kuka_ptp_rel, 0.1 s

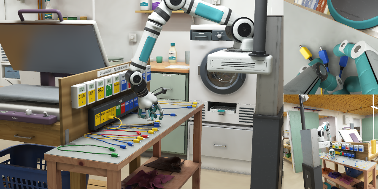R joints -30 61 97 -17 53 -12, 432 150 48, -30 -44 -85, 46 71 -53, 39, tips 0 28 101, 19 -6 147, 16 22 108, -16 22 108, -20 -6 147. Torso joints 831. Base. Camera -346 2206 562, 38 -91 -18, -92 -38 0

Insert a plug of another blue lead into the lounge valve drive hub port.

PTP_REL {A1 0.97, A2 0.55, A3 -0.81, A4 0.45, A5 0.30, A6 0.14}
GRIP(38.6)
